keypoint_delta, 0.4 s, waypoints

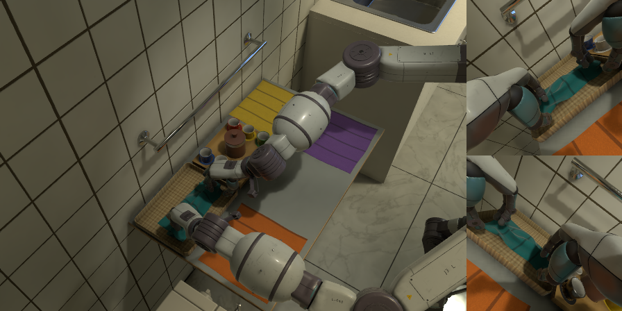R -76 1225 844, -17 98 7, -90 -19 39, 31, tips 21 32 153, 30 83 155, 6 83 155. L -174 1228 696, -13 98 12, 70 18 -70, 30, tips 21 -32 153, 30 -83 155, 6 -83 155. Base. Camera 1278, -2 78 63, 100 2 0

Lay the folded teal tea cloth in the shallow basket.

R551445465525499486516508490t500499500i500500500m500500500 L550445465524498484517507491t500500500i500499500m500500500
